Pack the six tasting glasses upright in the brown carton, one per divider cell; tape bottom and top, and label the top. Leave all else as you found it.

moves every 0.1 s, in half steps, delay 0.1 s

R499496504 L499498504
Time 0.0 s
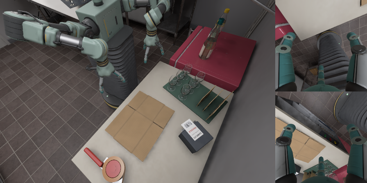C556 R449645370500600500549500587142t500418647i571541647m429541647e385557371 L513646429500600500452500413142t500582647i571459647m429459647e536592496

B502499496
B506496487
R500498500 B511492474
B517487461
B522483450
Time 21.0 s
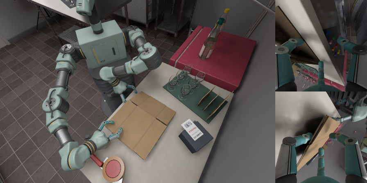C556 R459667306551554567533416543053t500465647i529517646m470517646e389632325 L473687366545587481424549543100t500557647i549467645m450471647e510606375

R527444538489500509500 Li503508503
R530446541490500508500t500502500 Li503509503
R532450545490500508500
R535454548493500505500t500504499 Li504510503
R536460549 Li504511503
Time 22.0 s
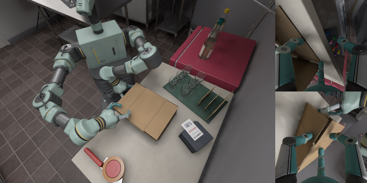C556 R472649323547563562538422550053t500464647i529517646m470517646e386623324 L473687366545587480424549542100t500557647i549468647m450471647e510606375

R542492555 Li506514501
R541498556504500496500t500506498
R541506556t500505499 Li506515501
R540512555503500497500 Li506515500
R541518553504500498500t500503500
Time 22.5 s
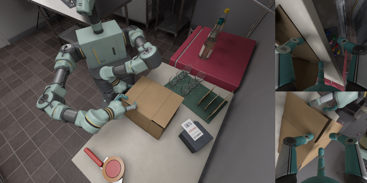C556 R480648334548561563537420548051t500468646i529517646m470517646e389626325 L473687367546587481424549542100t500557647i549469647m450471647e510606375

R538520548504500498500 Li506516500
R527518535504500498500t500501500 Li506516500
R511506515
R486490479500500500500t500499500 Li506516501
R462476449496500502500 Li506516501
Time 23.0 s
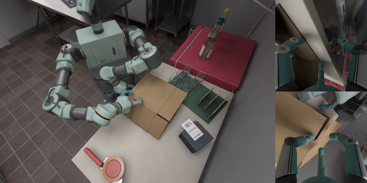C556 R487651343549559565536419547050t500469646i529517646m470517646e392630325 L474687366546587481424549542100t500557647i550470646m450471647e510606375

R444476425494500503500t500498501
R436484415494500503500t500497501 Li506517501
R435500411496500504500
R435514414496500504500
R438532417t500498500
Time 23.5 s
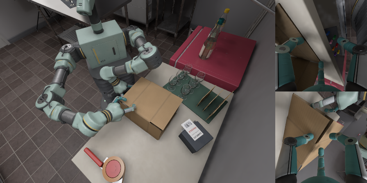C556 R476648329548561563537421549051t500467647i529517646m470517646e387625324 L474687367546587481423549541100t500557647i551470646m450471647e510606375

R439544421t500499500 L500514503i506518501
R444548428500500500500 L486504512
R447546439498500496500 L472492525
R438530468482496487500 L459476536511498502500
R422506500465494476500 L457460545507494504500i499511500
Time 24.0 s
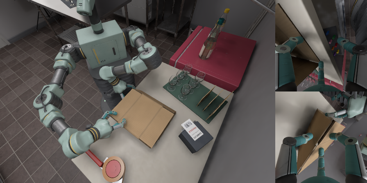C556 R464657312548562562537422549053t500466647i529518646m470517646e385625324 L472686368546587482423549542102t500557647i555474647m450471647e508606374

R407484532449490467500i501499500 L471430550503480508500i496503500
R402470552440490462500 L490402553498464511500i495491500
R402464560436488458500i500499500 L510380555495452517500i496489499e561454534
R404464564434488457500 L523374556493444520500i498491499
R426472570433486455500 L535382553491436522500i498493499
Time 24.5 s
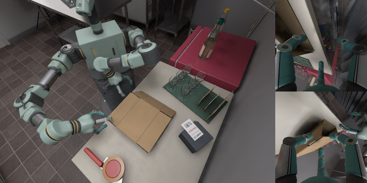C556 R445656315559568543518437576053t500466647i530517646m470517646e354628329 L467672377542590490414543529099t500558647i552478647m450471647e509599376

R457482577430486455500 L548398549490428520500i499496500
R506494583436486458500 L560418544488424519500
R549504583444488463500 L571438540488422519500
R578512581453488468500 L577450537488422519500
R592516578457490470500 L581458536488422519500e609524580
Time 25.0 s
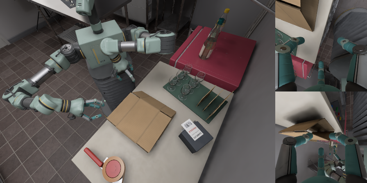C556 R439653330576562517496478597053t500466647i529517646m470517646e330633341 L476652387529596501407529479100t500558647i550471647m450471647e529594388

R594516577459490471500 L580458534488422519500e605526587
R592516578459492471500 L578458536488422519500e598526594
R570510563468492476500 L577456537487422518500
R542504540 L577458537487422518500
L578458536488422519500
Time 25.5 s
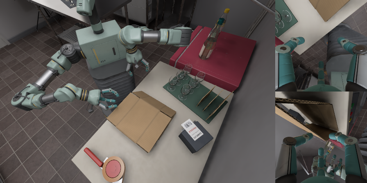C556 R458656344587549506488509599053t500466647i529517646m470517646e338640337 L493643394513599504430512429100t500557647i550471647m450471647e551599406

L577458534488422519500
L560466530491440513500
L535480518495464506500
L512492508499486501500
hold
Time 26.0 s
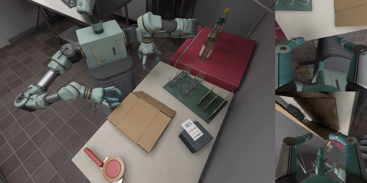C556 R461656346588547505488513598053t500466647i529517646m470517646e340641336 L506636400500600500470500404100t500557647i550471647m450471647e565602428

hold
hold
hold
hold
R499496501 L497498503
hold
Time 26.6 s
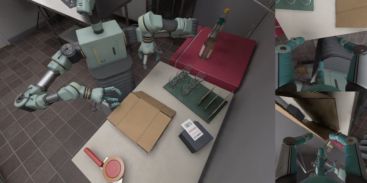C556 R461656346588547505488512598053t500466647i529517646m470517646e340641336 L507636400500600500472500404100t500557647i550471647m450471647e565602428

hold
hold
R518496498t500502500i499500500m501500500
R538494494t500505500i496498500m504498500
R549496490t500505500
R550500489500502500500t500505500i496498500
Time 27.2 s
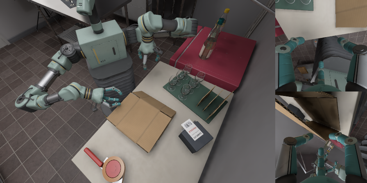C556 R463656345588547505488512598050t500468647i528516646m471517646e342642335 L506636400500600500472500404100t500557647i550471647m450471647e565602428

R543504491t500505500i496498500m504498500
R536506493t500505500i496498500
R529506494503502500500t500505500i496498500m503498500
R522504496506504500500t500505500i496498500m503498500
R513502498513506501500t500505500i496498500m503498500
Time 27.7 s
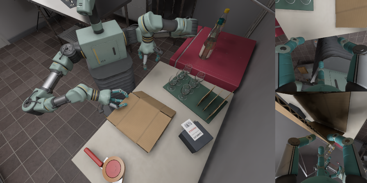C556 R472657343588547505488512599036t500476647i522513646m476514646e352644332 L506636400500600500472500404100t500557647i550471647m450471647e565602428

R507500501516510501500t500505500i496498500m503498500e508504497
R501500501520510502500t500505500i496498500m504498500
R500500503520512502500t500505500i501500500
R499500501518510501500t500506500m504498501
R499502504516508501500t500506499i499500499m504498500
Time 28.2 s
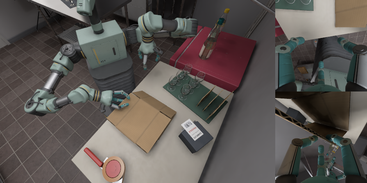C556 R474658342588547504495501600027t500482647i520512647m481511646e354645331 L506636400500600500472500404100t500557647i550471647m450471647e565602428

Rt500506499m504497500
R500496503t500506500m505497500
R506476500503500503500t500505500i498499499
R511452497503500506500t500505500m504497500
R519428493505500507500t500506500m505497500
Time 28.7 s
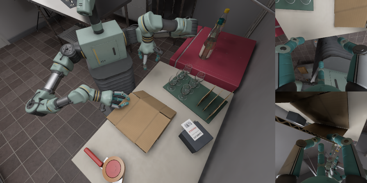C556 R474658342588547505498494600018t500490647i522513647m486508647e354645331 L506636400500600500472500404100t500557647i550471647m450471647e565602428

R525410493506500508500m505497500
R532398491509500511500m505497500
R539388490511502515500i499500500m505497500e568406478
R546384491514506518500t500502499i498500500m503498499e580396483
R555382493515512519500t500512493i487493494m513492491e590388490
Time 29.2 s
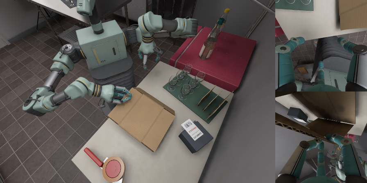C556 R479640340585553507499488599011t500495648i522512647m491505648e364632326 L506636400500600500472500404100t500557647i550471647m450471647e565602428

R562390494518520522500t500521487i475486486m524486481e598386499
R568394491521528524500t500525481i470483479m530482472
R569408490525536526500t500519488i481490489m523484481
R569422484528542526500t500519488i482490489m522483481
R565442478534548525500t500521486i480489487m524480478
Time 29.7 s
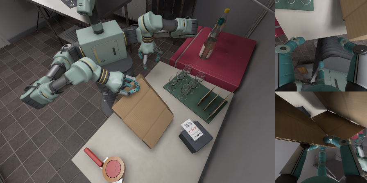C556 R492618337576565504516476596000t500499645i512507643m496508646e384608326 L507636400500600500472500404100t500557647i550471647m450471647e565602428

R558460472535552524500t500523484i478487485m527479475
R548478468539554522500
R538490464539556519500t500523483
R527502465542556516500m528480474
R515512465542556511500
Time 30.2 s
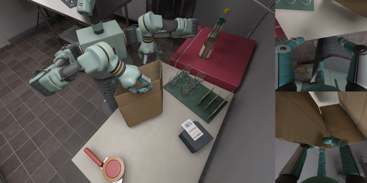C556 R504611331563577498554459574000t500499646i510508642m495507646e402594333 L507636400500600500472500404100t500557647i550471647m450471647e565602428

R506520470540554507500
R497524476537552504500i479487484
R491520486528548501500
R487514496521544500500
R486506506511538499500
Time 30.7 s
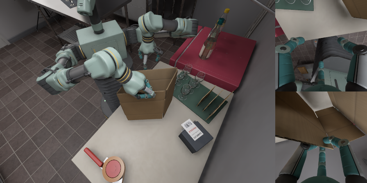C556 R506615325558582497577447534000t500499645i511507643m496507646e407594334 L507636400500600500472500404100t500557647i550471647m450471647e565602428

R489502512506532500500
R491498513500524500500
R493498510500516500500
R495506506500510500500
R494516503
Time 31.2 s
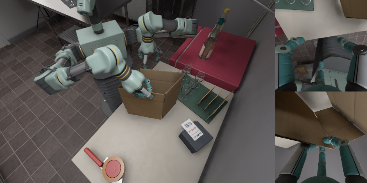C556 R505617326556582488583446514000t500499645i511507643m496507646e406594334 L507636400500600500472500404100t500557647i550471647m450471647e565602428

R496522502
R496522502
R497518503
R497512503
hold
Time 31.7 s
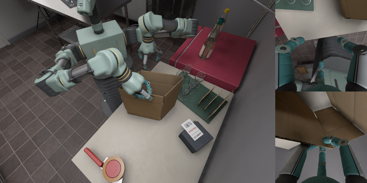C556 R504621326556582486583446512000t500499645i511507643m496507646e405596333 L507636400500600500472500404100t500557647i550471647m450471647e565602428

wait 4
R497500500t500518487i483489488m523483479
Rt500494498i500499498m502495494
Rt500470502i521511503m476510500
Rt500458503i528515504m470514502
Rt500465502i528516504m468516503
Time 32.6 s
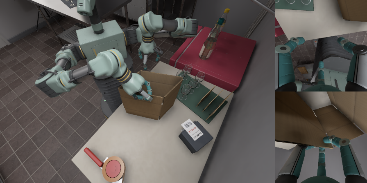C556 R505622326556582487583446512008t500491645i515509643m492507644e405597332 L507636400500600500472500404100t500557647i550471647m450471647e565602428

Rt500480499i515508501
Rt500493499i505503500
hold
hold
hold
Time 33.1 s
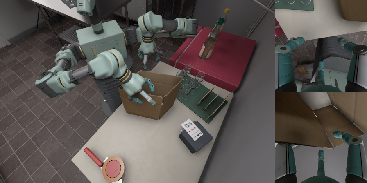C556 R504622326556582487583446512075t500454647i540523647m461523647e405597332 L507636400500600500472500404100t500557647i550471647m450471647e565602428

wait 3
R496496502
R494496500
hold
R494498500
hold
R496498502
hold
hold
R496494502 L496494502
R496484502e503492500 L496484502e501492499
R497470500e503476500 L496470502e501476499
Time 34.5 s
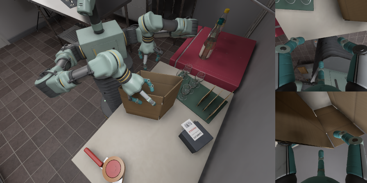C556 R504622326556582487583446512075t500454647i540523647m461523647e405597332 L507636400500600500472500404100t500557647i550471647m450471647e565602428

R497452500e503460500 L496452502e500460500
R497438503e506450503 L496440502e499448501
R497442503e504452501 L496442502e500450500
R497446503e504452501 L497446500e500452500
R497452500e503456500 L497452500e501456499
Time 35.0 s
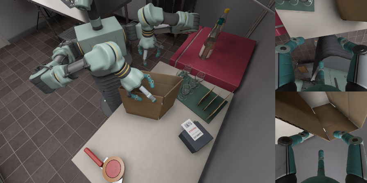C556 R504613326556582487583446512075t500454647i540523647m461523647e405589333 L507627400500600500472500404100t500557647i550471647m450471647e564594428

R497450500e503456500 L497450500e500454500
R497450500e503458500 L497452503e501456501
R496452502e504458498 L497452503e501456501
R497450503e503456497 L497452503e503456500
R497448503e503452497 L496448502e501452499
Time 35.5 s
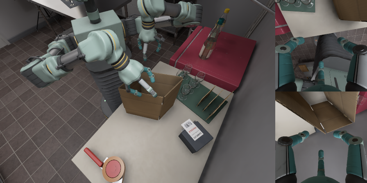C556 R504603326556582487583446512075t500454647i540523647m461523647e405579333 L507617400500600500472500404100t500557647i550471647m450471647e564584428

R496444502e501448499 L496444502e501448499
R496442502e503448500 L496442502e500446500
R496446502e503450500 L496446502e500450500
R496452502e503456497 L496454502e501456499
R497466503e501466496 L496466502e504466498
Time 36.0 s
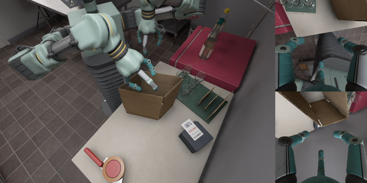C556 R504592326556582487583446512075t500454647i540523647m461523647e405568333 L507606400500600500472500404100t500557647i550471647m450471647e564573428

hold
L497492500
hold
hold
hold
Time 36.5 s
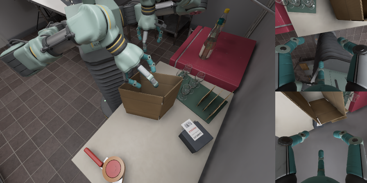C556 R504589326556582487583446512075t500454647i540523647m461523647e405563332 L507602400500600500472500404100t500557647i550471647m450471647e565569428

R496496502
hold
B500500506
B501500518
B503500532
B504500546
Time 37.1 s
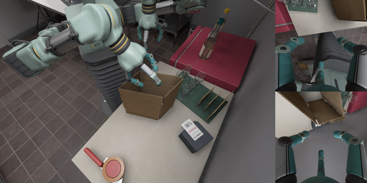C556 R508588328556582489582445515075t500454647i540523647m461523647e407563331 L508602402500600500475500403100t500557647i550471647m450471647e565569431

B505501558
B505501566
B505501571
B505501574
B506501573
